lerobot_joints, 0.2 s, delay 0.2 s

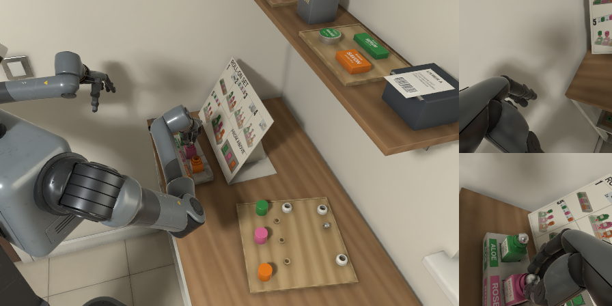R joints 31 23 -43 90 15 -67 40, 632 -61 99, 1 0 -100, 98 20 1, 14, tips 17 32 123, 25 63 125, 6 62 124, -13 42 57. L joints 26 65 -36 129 33 -85 73, 544 236 237, 1 0 -100, -97 -26 -1, 96, tips 17 13 122, 29 -106 123, 6 -107 125, -18 -107 121. Torso joints 761. Camera -224 -674 1059, 64 33 -70, 48 -88 2
{"right_j1.pos": 31.3, "right_j2.pos": 22.9, "right_j3.pos": -42.6, "right_j4.pos": 89.9, "right_j5.pos": 14.8, "right_j6.pos": -66.7, "right_j7.pos": 40.3, "right_grip.pos": 15, "right_thumb_x.pos": 16.8, "right_thumb_y.pos": 32.0, "right_thumb_z.pos": 123.3, "right_index_x.pos": 25.0, "right_index_y.pos": 63.2, "right_index_z.pos": 124.6, "right_middle_x.pos": 5.6, "right_middle_y.pos": 62.4, "right_middle_z.pos": 124.1, "right_ring_x.pos": -13.5, "right_ring_y.pos": 42.2, "right_ring_z.pos": 56.8, "left_j1.pos": 26.4, "left_j2.pos": 64.9, "left_j3.pos": -36.1, "left_j4.pos": 128.7, "left_j5.pos": 32.5, "left_j6.pos": -84.8, "left_j7.pos": 72.6, "left_grip.pos": 100, "left_thumb_x.pos": 16.9, "left_thumb_y.pos": 12.6, "left_thumb_z.pos": 122.0, "left_index_x.pos": 29.1, "left_index_y.pos": -106.0, "left_index_z.pos": 123.5, "left_middle_x.pos": 5.6, "left_middle_y.pos": -106.9, "left_middle_z.pos": 124.6, "left_ring_x.pos": -18.0, "left_ring_y.pos": -107.0, "left_ring_z.pos": 121.0, "t1.pos": 761.3}

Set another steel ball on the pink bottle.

{"right_j1.pos": 31.3, "right_j2.pos": 22.8, "right_j3.pos": -42.7, "right_j4.pos": 89.7, "right_j5.pos": 14.7, "right_j6.pos": -66.6, "right_j7.pos": 40.3, "right_grip.pos": 19, "right_thumb_x.pos": 17.1, "right_thumb_y.pos": 29.7, "right_thumb_z.pos": 123.9, "right_index_x.pos": 25.0, "right_index_y.pos": 65.6, "right_index_z.pos": 124.9, "right_middle_x.pos": 5.6, "right_middle_y.pos": 64.4, "right_middle_z.pos": 124.3, "right_ring_x.pos": -13.5, "right_ring_y.pos": 41.2, "right_ring_z.pos": 56.8, "left_j1.pos": 26.4, "left_j2.pos": 64.9, "left_j3.pos": -36.1, "left_j4.pos": 128.6, "left_j5.pos": 32.5, "left_j6.pos": -84.8, "left_j7.pos": 72.5, "left_grip.pos": 100, "left_thumb_x.pos": 16.9, "left_thumb_y.pos": 12.6, "left_thumb_z.pos": 122.0, "left_index_x.pos": 29.1, "left_index_y.pos": -106.0, "left_index_z.pos": 123.5, "left_middle_x.pos": 5.6, "left_middle_y.pos": -106.9, "left_middle_z.pos": 124.6, "left_ring_x.pos": -18.0, "left_ring_y.pos": -107.0, "left_ring_z.pos": 121.0, "t1.pos": 761.3}
